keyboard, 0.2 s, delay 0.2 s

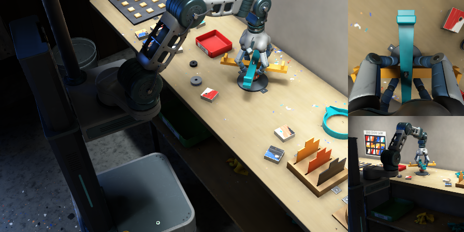R 211 1055 1280, 0 100 0, -44 0 90, 64, tips 0 -41 157, 41 0 157, 0 42 157, -42 0 157. Base. Camera 1961, -6 71 70, 100 9 0

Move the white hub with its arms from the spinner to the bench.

> x3 thumb 0 6 1 index -5 0 0 middle 0 -6 0 ring 6 0 0
